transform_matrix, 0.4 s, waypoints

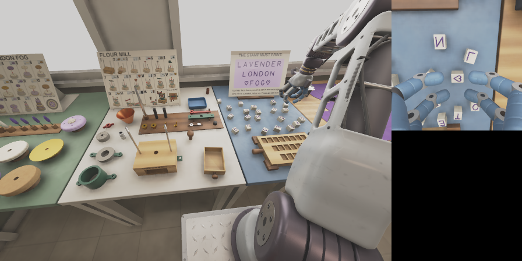R 879 -395 75, 0 0 -100, -4 -100 0, 33, tips 18 -25 130, 18 24 131, -18 20 141, -18 -20 141. Base. Camera 322 182 489, 67 -7 -73, -10 -99 0
matrix: 0.999 -0.042 -0.001 0.879 -0.042 -0.999 0.000 -0.395 -0.001 0.001 -1.000 0.075; gripper: 0.033; thumb: 0.018 -0.025 0.130; index: 0.018 0.024 0.131; middle: -0.018 0.020 0.141; ring: -0.018 -0.020 0.141
base: 0.000 0.000 0.000

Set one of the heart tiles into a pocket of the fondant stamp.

matrix: 0.999 -0.042 0.000 0.881 -0.042 -0.999 -0.001 -0.397 0.000 0.001 -1.000 0.057; thumb: 0.018 -0.025 0.131; index: 0.018 0.025 0.131; middle: -0.018 0.024 0.143; ring: -0.018 -0.023 0.143
base: 0.000 -0.001 0.000
